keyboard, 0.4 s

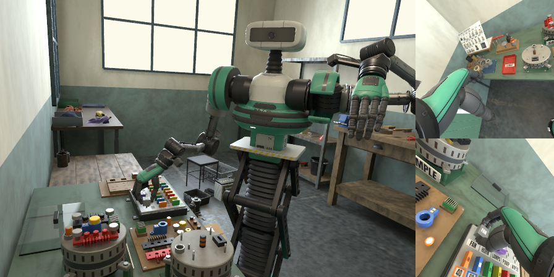R -202 478 999, -3 100 -1, -91 -3 -42, 21, tips 18 28 125, 23 66 126, 5 64 125, -10 43 56, -22 42 51. L 370 115 690, 0 100 0, 49 0 87, 96, tips 15 12 123, 21 -106 124, 4 -106 125, -13 -107 122, -28 -104 102. Base. Camera 554, 1 22 97, 100 -6 0

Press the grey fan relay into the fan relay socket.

R> a1 f4 w3 k1 q6 l2 x15 thumb -1 0 0
